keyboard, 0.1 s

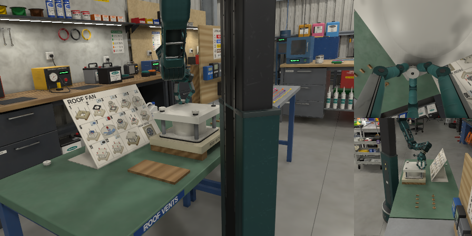R 11 245 1241, -1 100 0, -100 -1 3, 23, tips 0 -19 151, 16 9 151, -18 10 152. Base. Camera 1233, -2 26 97, 100 6 0

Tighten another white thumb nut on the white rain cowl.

> q4 x1 thumb 0 -5 2 index 5 3 2 middle -6 4 2
